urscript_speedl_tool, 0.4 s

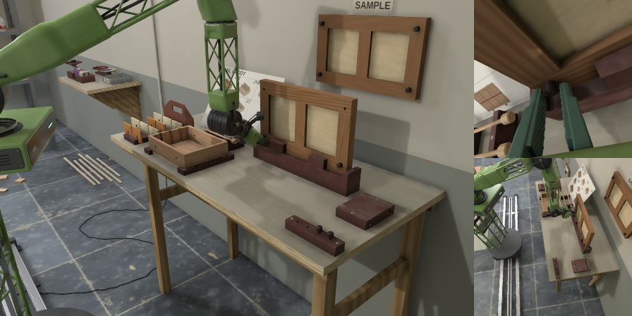R 79 528 1426, 55 51 66, 58 34 -74, 19. Base. Camera 609, -1 39 92, 100 3 0

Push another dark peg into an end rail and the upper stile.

speedl(in_tool([-0.008, 0.000, -0.012, 0.00, 0.00, 0.00]), a=5)
rq_move(195)
set_base([0.000, 0.000, 0.000])
